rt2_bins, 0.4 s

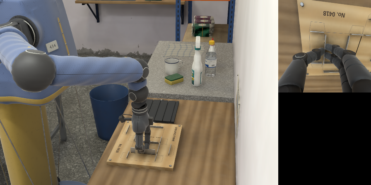R 643 -217 46, 0 8 -100, -17 98 8, 0, tips 0 -9 175, 15 9 177, -15 9 178. Base. Camera 1135 -1424 936, -34 83 -44, 93 36 -4

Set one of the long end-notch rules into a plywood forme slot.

0 128 128 123 128 128 128 255 128 128 128 128 128 128 128 128 128 128 128 128
